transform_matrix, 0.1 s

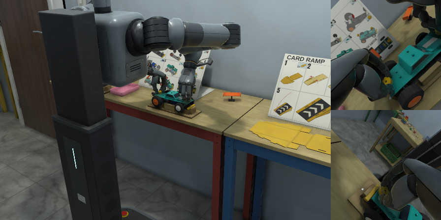R 419 -120 84, -3 0 -100, -97 -24 3, 15, tips 16 32 123, 25 63 124, 6 63 124, -13 40 63. L 414 54 84, 4 0 -100, -98 18 -4, 15, tips 18 -31 123, 25 -62 124, 6 -64 124, -13 -40 62. Base. Camera -785 -937 673, 71 57 -41, 61 -79 -4
right matrix: 0.245 -0.969 -0.034 0.419 -0.970 -0.245 -0.003 -0.120 -0.006 0.033 -0.999 0.084; gripper: 0.015; thumb: 0.016 0.032 0.123; index: 0.025 0.063 0.124; middle: 0.006 0.063 0.124; ring: -0.013 0.040 0.063
left matrix: -0.182 -0.983 0.039 0.414 -0.983 0.182 0.000 0.054 -0.007 -0.039 -0.999 0.084; gripper: 0.015; thumb: 0.018 -0.031 0.123; index: 0.025 -0.062 0.124; middle: 0.006 -0.064 0.124; ring: -0.013 -0.040 0.062
base: 0.000 0.000 0.000

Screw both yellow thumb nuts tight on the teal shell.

right matrix: -0.228 -0.973 -0.031 0.418 -0.974 0.228 0.013 -0.120 -0.005 0.033 -0.999 0.084; gripper: 0.000; thumb: 0.019 0.048 0.117; index: 0.024 0.055 0.122; middle: 0.006 0.055 0.120; ring: -0.013 0.040 0.061
left matrix: -0.613 -0.789 0.035 0.414 -0.790 0.613 -0.019 0.055 -0.007 -0.039 -0.999 0.084; gripper: 0.000; thumb: 0.019 -0.046 0.118; index: 0.024 -0.055 0.122; middle: 0.006 -0.056 0.121; ring: -0.013 -0.040 0.060
